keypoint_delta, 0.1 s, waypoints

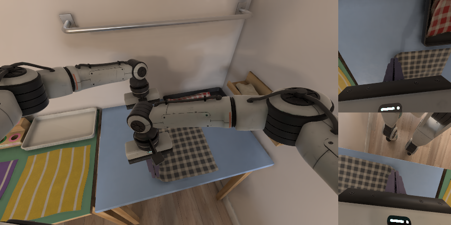R -50 534 193, 6 98 -16, -96 1 -29, 3. L -96 535 407, 6 99 -16, 96 -1 28, 2. Base. Head 8 48. Camera 593, 0 74 67, 100 0 0

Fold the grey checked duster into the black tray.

R525467510511499508520501507 L502466501510500507519501507 B500500500 E499498
